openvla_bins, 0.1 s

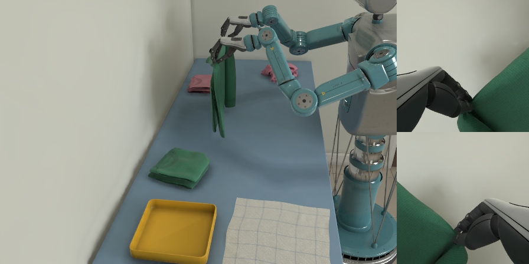R 119 -430 1829, -55 66 52, -82 -55 -17, 0, tips 15 37 125, 22 51 126, 4 50 127. L 71 -287 1601, -54 66 51, 82 55 17, 0, tips 15 -38 125, 22 -51 126, 5 -50 126. Base. Camera 966, -4 -86 -52

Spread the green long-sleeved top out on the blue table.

137 134 129 128 129 127 0 128 128 128 128 128 128 128 128 128 137 134 129 127 129 127 0 128 128 128 128 128 128 128 128 128 128 128 128
